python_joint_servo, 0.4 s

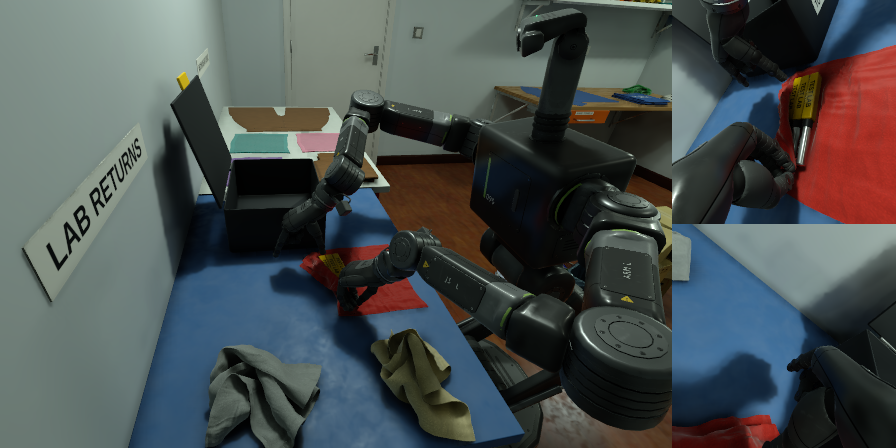R joints 109 25 -107 98 59 -68 85, 576 -57 58, 0 0 -100, 100 -2 0, 70, tips 16 -11 123, 15 105 124, 6 44 74, -10 40 66, -21 39 60. L joints 97 49 -99 121 62 -50 36, 460 97 27, 0 0 -100, -71 70 0, 0, tips 16 -47 122, 22 -59 126, 4 -53 124, -12 -51 122, -27 -53 109. Torso joints 188. Base. Camera 643 629 577, -19 -82 -53, -98 19 5
right.servo_j([1.895, 0.432, -1.870, 1.714, 1.029, -1.191, 1.479])
right.gripper.move(0.070)
right.move_thumb(0.016, -0.011, 0.123)
right.move_index(0.015, 0.105, 0.124)
right.move_middle(0.006, 0.044, 0.074)
right.move_ring(-0.010, 0.040, 0.066)
right.move_little(-0.021, 0.039, 0.060)
left.servo_j([1.688, 0.862, -1.722, 2.106, 1.089, -0.870, 0.630])
left.gripper.move(0.000)
left.move_thumb(0.016, -0.047, 0.122)
left.move_index(0.022, -0.059, 0.126)
left.move_middle(0.004, -0.053, 0.124)
left.move_ring(-0.012, -0.051, 0.122)
left.move_little(-0.027, -0.053, 0.109)
torso.move(0.188)
base.move(0.000, 0.000, 0.000)

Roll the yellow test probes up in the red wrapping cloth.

right.servo_j([1.899, 0.346, -1.877, 1.687, 1.044, -1.397, 1.773])
right.gripper.move(0.053)
right.move_thumb(0.015, 0.003, 0.127)
right.move_index(0.015, 0.090, 0.128)
right.move_middle(0.006, 0.044, 0.072)
right.move_ring(-0.010, 0.040, 0.064)
right.move_little(-0.021, 0.039, 0.058)
left.servo_j([1.686, 0.862, -1.722, 2.105, 1.088, -0.868, 0.629])
left.move_thumb(0.017, -0.056, 0.118)
left.move_index(0.020, -0.048, 0.122)
left.move_middle(0.004, -0.053, 0.123)
left.move_ring(-0.012, -0.052, 0.122)
